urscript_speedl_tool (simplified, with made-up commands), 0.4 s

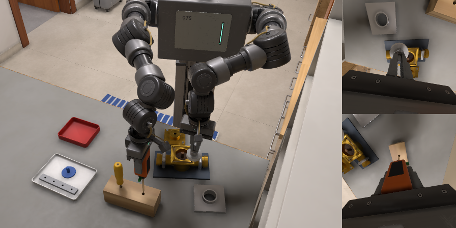R -62 860 679, 0 100 0, -31 0 -95, 42. L 115 904 797, 0 100 1, -96 0 29, 8. Base. Camera 1094, 2 69 73, 100 -3 0

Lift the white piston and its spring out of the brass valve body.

right: speedl(in_tool([0.000, 0.000, 0.000, 0.00, 0.00, 0.00]), a=5)
right: rq_move(190)
left: speedl(in_tool([0.118, -0.126, -0.065, 0.00, 0.01, 0.00]), a=5)
left: rq_move(254)
set_base([0.000, 0.000, 0.000])
